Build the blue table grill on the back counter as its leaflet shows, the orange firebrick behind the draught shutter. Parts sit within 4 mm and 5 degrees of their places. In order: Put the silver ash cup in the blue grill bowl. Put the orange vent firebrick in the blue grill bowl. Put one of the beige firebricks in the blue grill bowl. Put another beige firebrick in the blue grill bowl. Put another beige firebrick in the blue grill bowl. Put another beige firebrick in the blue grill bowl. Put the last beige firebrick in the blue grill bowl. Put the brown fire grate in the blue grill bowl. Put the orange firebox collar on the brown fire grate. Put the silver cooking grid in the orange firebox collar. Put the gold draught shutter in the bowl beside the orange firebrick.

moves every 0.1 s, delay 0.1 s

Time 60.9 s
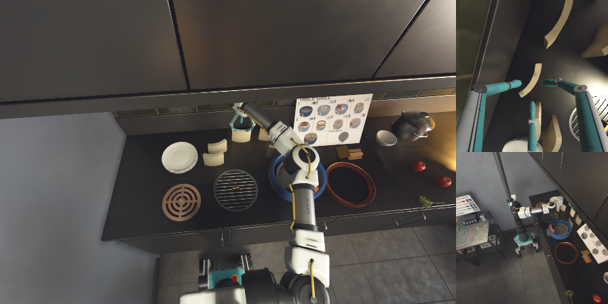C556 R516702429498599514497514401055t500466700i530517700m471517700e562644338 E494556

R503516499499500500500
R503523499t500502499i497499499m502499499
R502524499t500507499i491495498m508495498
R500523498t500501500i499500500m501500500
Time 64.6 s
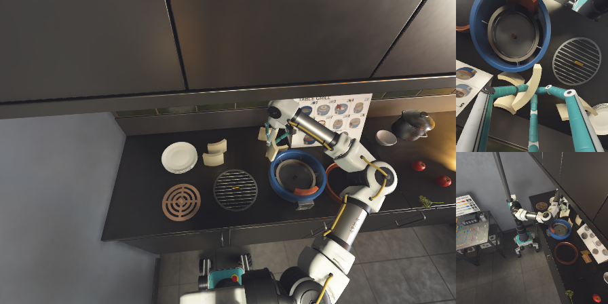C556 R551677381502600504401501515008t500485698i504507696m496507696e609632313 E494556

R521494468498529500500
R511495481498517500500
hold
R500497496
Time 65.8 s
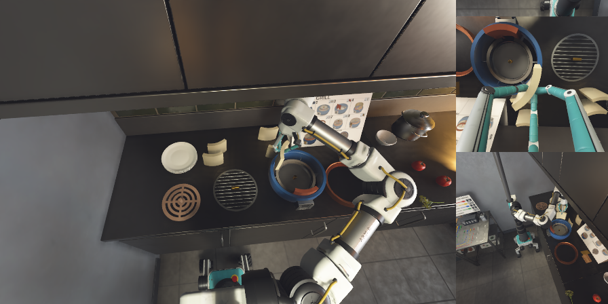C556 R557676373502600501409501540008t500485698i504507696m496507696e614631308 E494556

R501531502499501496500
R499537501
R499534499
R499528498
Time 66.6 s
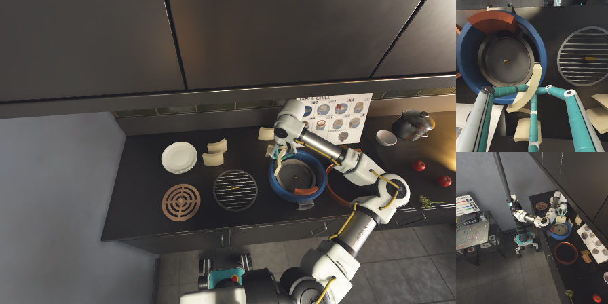C556 R558693374506600500409505541008t500485698i504507696m496507696e616638308 E494556

hold
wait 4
R499499498e501497498
R499501498500499499500e502500498
R499503498e502501498
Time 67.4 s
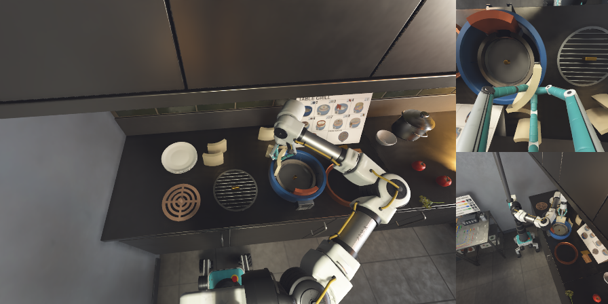C556 R558694374506600500409505541008t500485698i504507696m496507696e616638308 E494556

R499504498
R499505498
R499504499
R498505499
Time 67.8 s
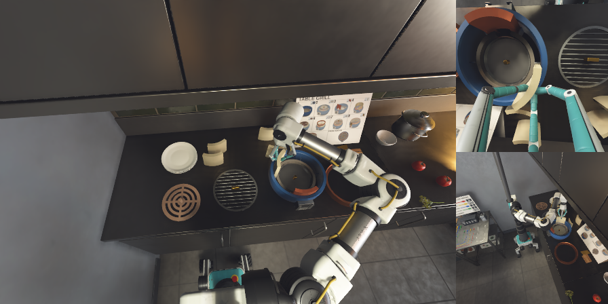C556 R558696374506600500409506540008t500485698i504507696m496507696e616638308 E494556

R499505499
R499505499
R499505498501500500500
R499505498
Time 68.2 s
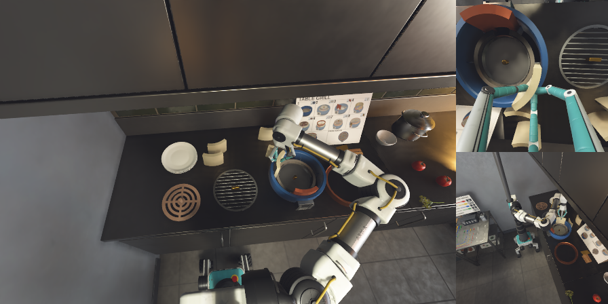C556 R558698374507600501409506540008t500485698i504507696m496507696e616639308 E494556

R500505498
R500504498
R499504498
R499504498
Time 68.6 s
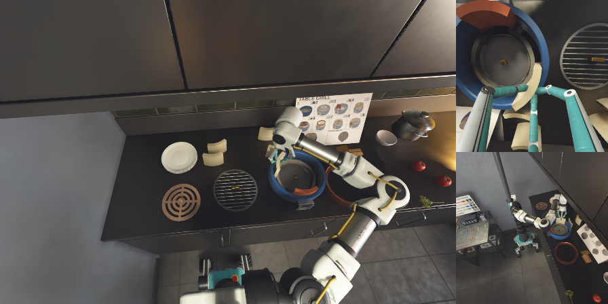C556 R558701374506600501409505540008t500485698i504507696m496507696e617641308 E494556

R499505499
R499505499
R499505499
R499505498
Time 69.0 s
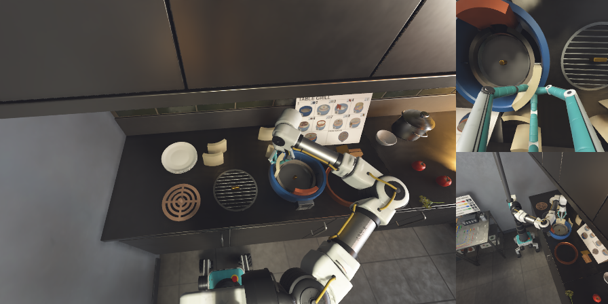C556 R558703374506600501409505540008t500485698i504507696m496507696e617642308 E494556

R499505498
R499504498
R499501499
R499498499
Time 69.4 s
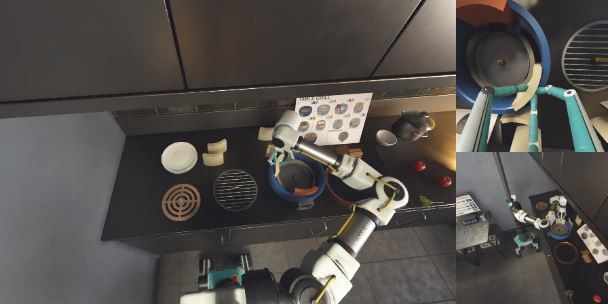C556 R558705374506600501409505540008t500485698i504507696m496507696e617642308 E494556

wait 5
Rt500520493i480485490m519485490
R499497499t500505498i495496498m505496498
R499496499t500499500i501500500m499500500
R499493499t500499500i501500500m499501500
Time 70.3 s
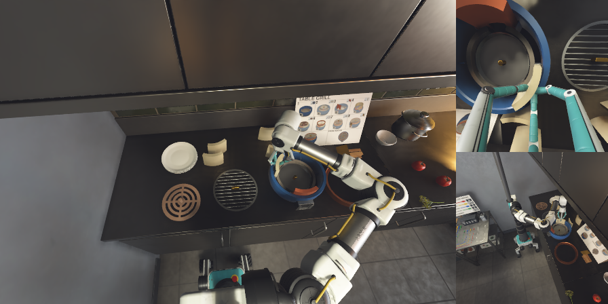C556 R558705374506600501409505540010t500484698i505508697m496508696e617642308 E494556

R498481499t500499500i501501500m499501500
R495470500500501500500t500498500i501501500m498501500
R477466508500506501500t500492500i510504500m490504500
R457472517500512501500t500485501i517506502m483506502
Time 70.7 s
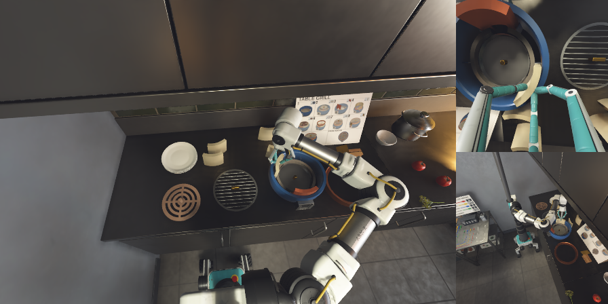C556 R557698374506600501409505541016t500481698i507510697m493510697e615640310 E494556

R438483527500517501500t500485501i519507502m481507502e453484538
R427492532501520501500t500492501i513504502m487504502
R422499533501521502500t500499501m493502501
R421502533502521502500t500501500
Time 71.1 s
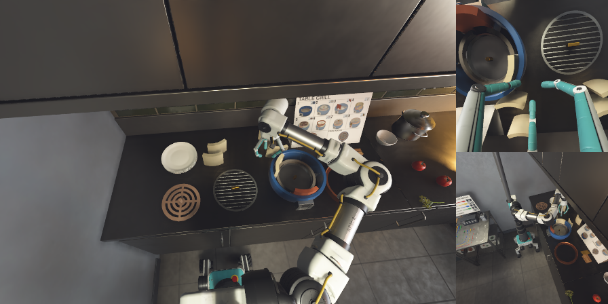C556 R537693383505600500419504558054t500465699i528517699m472517699e597634323 E494556

R421504533501522502500i501500500e432496533
R422504534501522502500
R421503534501522502500
R422504533502521502500
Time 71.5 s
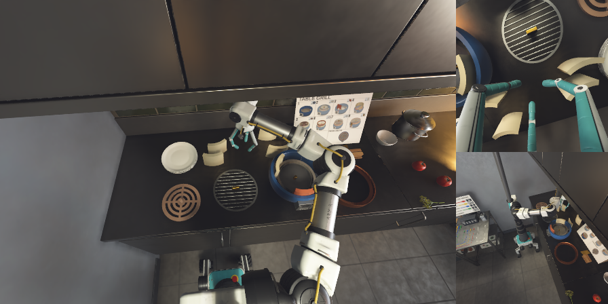C556 R511694395503600499436503577055t500466699i529517699m471517699e572633334 E494556

R425505531502521502500
R432507528502520502500
R450512520501516502500e438508505
R471517512501512501500
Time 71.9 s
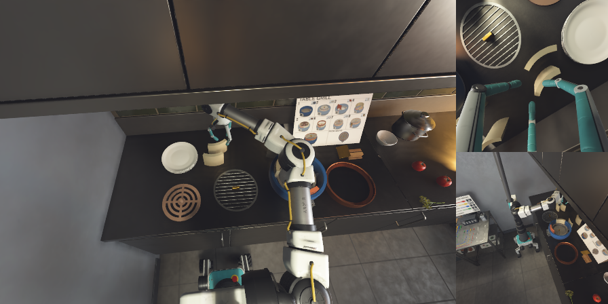C556 R487697405501600499456501590055t500466699i529517699m471517699e545635338 E494556

R488514505501507501500
hold
hold
hold
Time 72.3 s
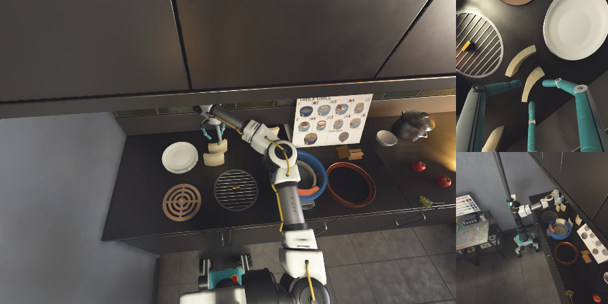C556 R483701408500600499464501593055t500466699i529517699m471517699e543637338 E494556

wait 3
R499499498
hold
hold
R501508500501501500500t500504500i496498500m504497500
R503517501501502499500
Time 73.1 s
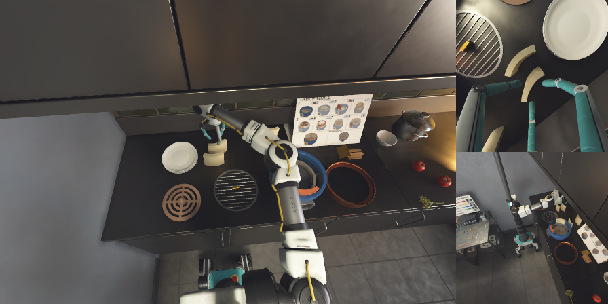C556 R482701408500600500464500593054t500466699i529517699m471517699e543638338 E494556

R503524501t500504500i496498500
R502525501t500506499i492495498m508496498
R500523500500501500500t500501500i499499500m501500500
R500521499
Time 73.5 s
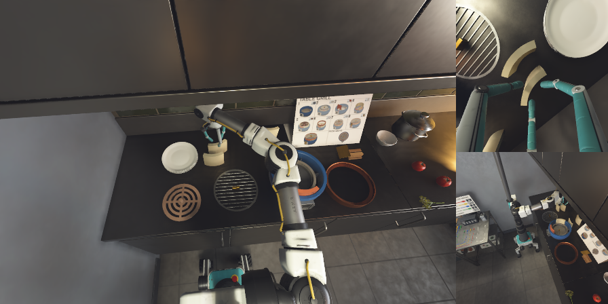C556 R484709409500600500465500594038t500473699i521512698m479512698e544642339 E494556

R499514498
hold
R499501498i501501500
hold
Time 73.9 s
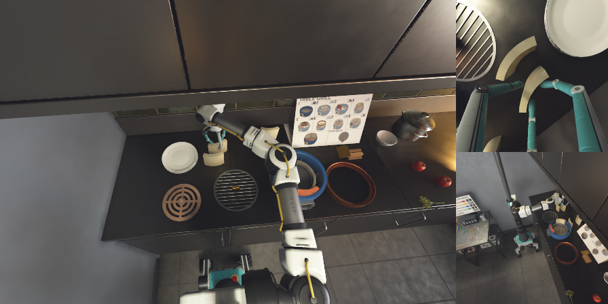C556 R483714409500600500466500594043t500471699i524514699m476514699e544644339 E494556

hold
Rt500505500i495497500m504497500
R499500499t500510500i490494500m509495500
Rt500511500i490494500m510494500
Rt500511500i490494500m510494500
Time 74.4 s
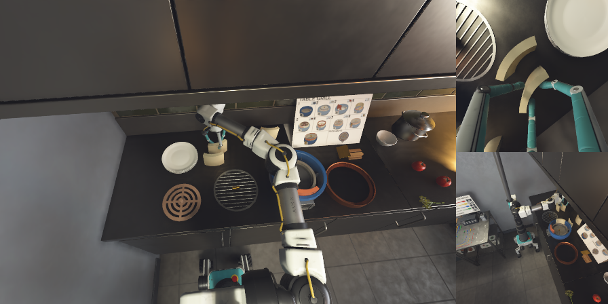C556 R484714409500600500466500594028t500479699i517510699m482510699e544644339 E494556

Rt500502499i497498499m503498499
Rt500512494i484491492m515491492
Rt500524489i471483484m528483484
R499498498t500529487i469480481m531480482
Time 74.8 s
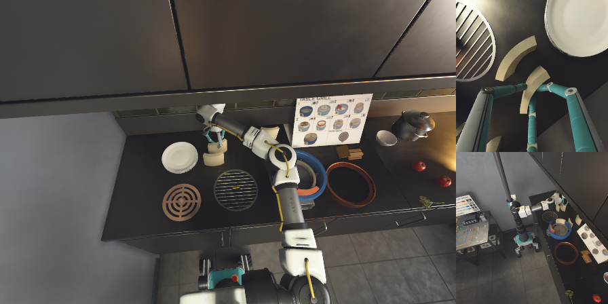C556 R484715409500600500466500594011t500483698i506507696m494507696e544645339 E494556

R499496498t500529488i476480485m524481486
R499493498t500531488i475478485m525479486
R500486498
R499477498i475477485e495488498
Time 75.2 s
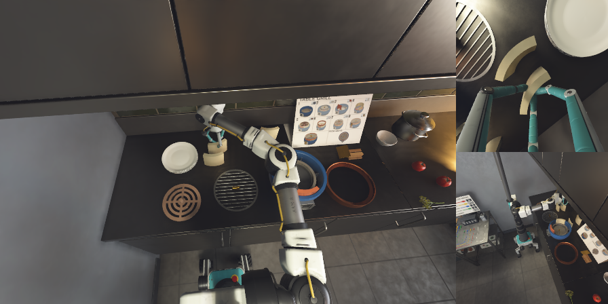C556 R484714409500600500466500594008t500484697i504507695m496507695e544644339 E494556

R499462498e494481496
R499445498i476477484m524478485e490474496
R500431497e485467492
R505424496500498500500
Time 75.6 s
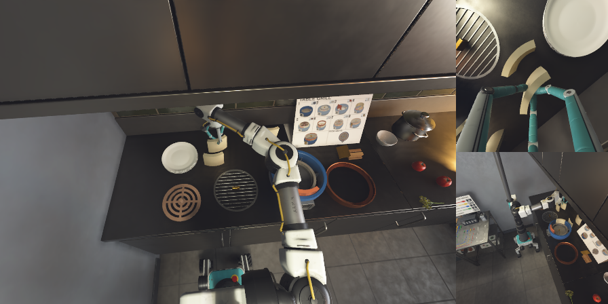C556 R483702409500600500466500594008t500484698i504506696m496506696e542636337 E494556

R523433491500490500500t500530487i477476484m523477485
R544446486500480500500
R564463482500472500500e566487493
R575475479500468500500e576493490
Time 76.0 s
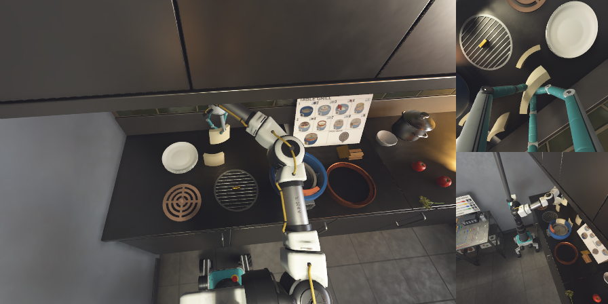C556 R493680406500600500453500588007t500484697i504506696m496506695e554627335 E494556

R579482477500466499500e576498486
R578485476500465499500t500531488i472480483m527481484e572500482
R577486477499465499500e566495476
R577486477499465499500e563493471
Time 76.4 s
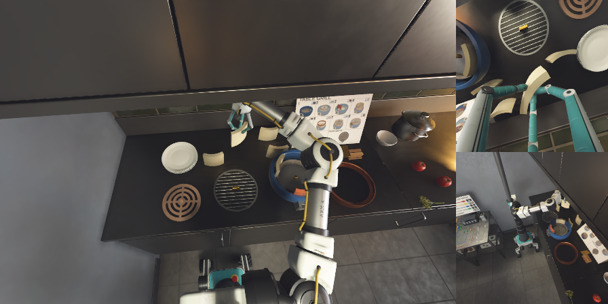C556 R519675400500600501423499563008t500484698i504506696m496506696e579625329 E494556

R578487477499466499500e559497470
R578489476499465500500e557498467
R578491477499465500500e554500464
R579493477499465499500
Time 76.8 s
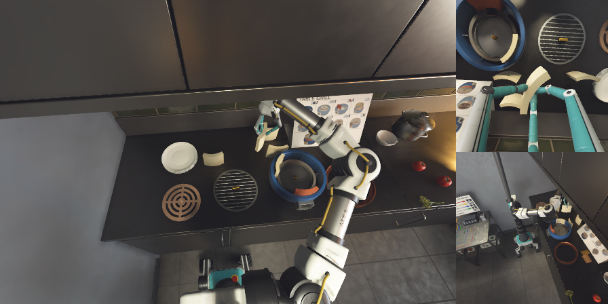C556 R545671393500600501404499528008t500484697i504507696m496507696e599624318 E494556

R579495477500465499500
R579499477500465499500
R578502477500465499500e542520464
R577505477500465499500e537518465
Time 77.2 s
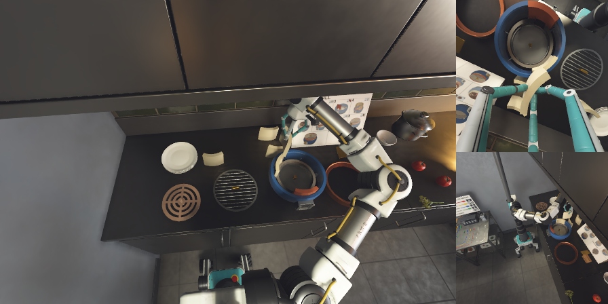C556 R572671386499600501401499487008t500484697i504507696m496507696e615629306 E494556

R572508478500467499500e532518468
R565511481500470499500e527518471
R550510485500476499500e520515477
R535508488500483499500e514512483
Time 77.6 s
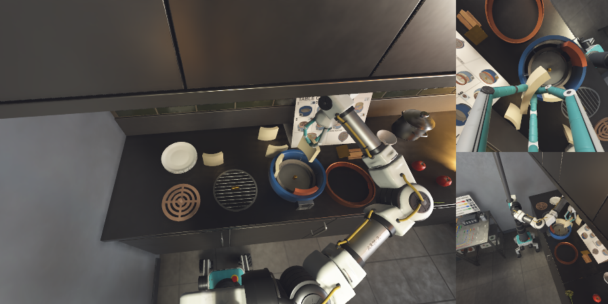C556 R596674379499600501413500452008t500484697i504507696m496507696e624635296 E494556

R519504492500490499500e507506492
hold
R501498498
hold
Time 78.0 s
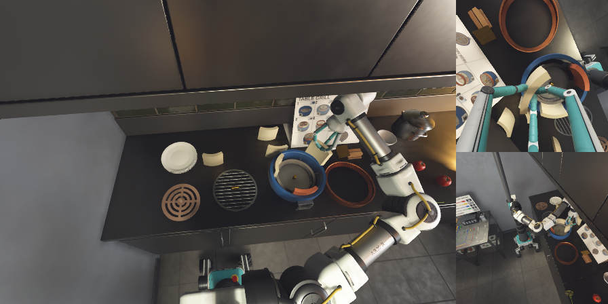C556 R603677377500600501419500441008t500484697i504507696m496507696e626636293 E494556

hold
hold
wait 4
R500508499499500500500
R501519500498500501500
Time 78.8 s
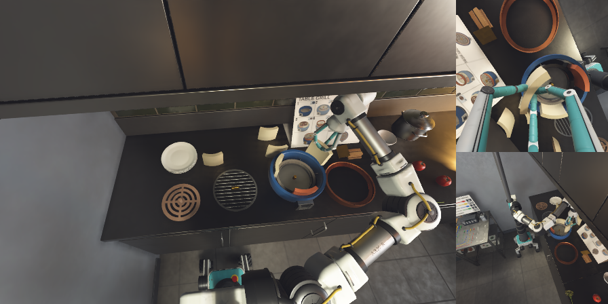C556 R603677378500600501419500441008t500484697i504507696m496507696e626636293 E494556

R502530500
R501534500
R500532498
R499525498
